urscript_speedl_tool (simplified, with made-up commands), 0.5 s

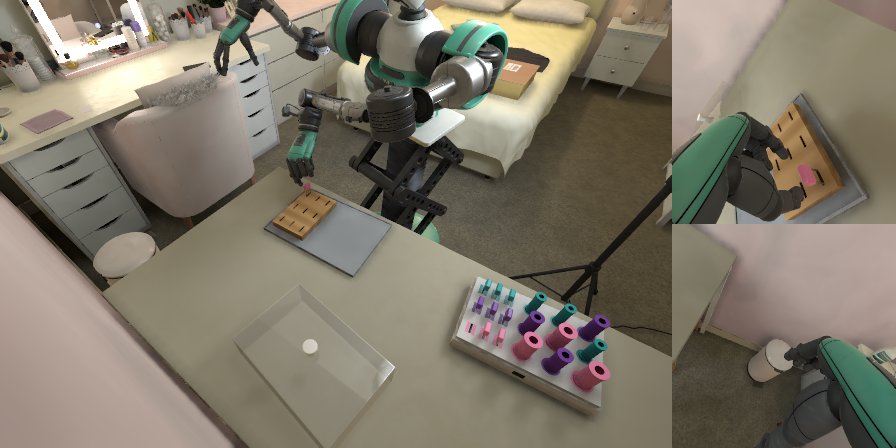R -316 413 1092, 0 100 0, -78 0 -63, 96, tips 15 -12 123, 21 106 124, 4 106 125, -13 107 122, -28 104 102. L -103 623 783, 21 97 -14, 56 0 83, 21, tips 15 -21 124, 16 -72 126, 6 -43 74, -10 -40 66, -22 -39 59. Base. Camera 719, -1 73 69, 100 2 0

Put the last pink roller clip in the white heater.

right: speedl(in_tool([0.000, 0.000, 0.000, 0.00, 0.00, 0.00]), a=5)
right: rq_move(0)
right: set_thumb([0.000, 0.000, 0.000])
right: set_index([0.000, 0.000, 0.000])
right: set_middle([0.000, 0.000, 0.000])
right: set_ring([0.000, 0.000, 0.000])
right: set_little([0.000, 0.000, 0.000])
left: speedl(in_tool([0.007, 0.002, 0.016, 0.00, 0.00, 0.00]), a=5)
left: rq_move(198)
left: set_thumb([0.000, 0.000, 0.000])
left: set_index([0.000, 0.000, 0.000])
left: set_middle([0.000, 0.000, 0.000])
left: set_ring([0.000, 0.000, 0.000])
left: set_little([0.000, 0.000, 0.000])
set_base([0.000, 0.000, 0.000])
